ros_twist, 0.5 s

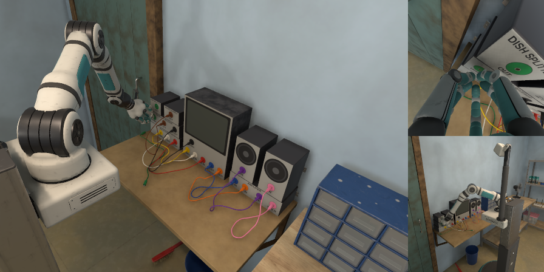R 641 420 131, 70 -1 -71, -22 -95 -21, 15, tips 0 -15 146, 15 -5 147, 10 13 147, -9 12 146, -15 -5 146. Base. Camera -96 -623 853, 63 55 -55, 69 -72 7

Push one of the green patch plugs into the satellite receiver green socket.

twist: {linear: {x: -0.063, y: -0.001, z: 0.001}, angular: {x: 0.00, y: 0.00, z: 0.02}}
gripper: {position: 0.029}
thumb: {thumb_x: 0.000, thumb_y: -0.014, thumb_z: 0.001}
index: {index_x: 0.012, index_y: -0.004, index_z: 0.002}
middle: {middle_x: 0.009, middle_y: 0.010, middle_z: 0.001}
ring: {ring_x: -0.008, ring_y: 0.011, ring_z: 0.000}
little: {little_x: -0.014, little_y: -0.004, little_z: 0.000}
cmd_vel: {linear: {x: 0.000, y: 0.000}, angular: {z: 0.000}}
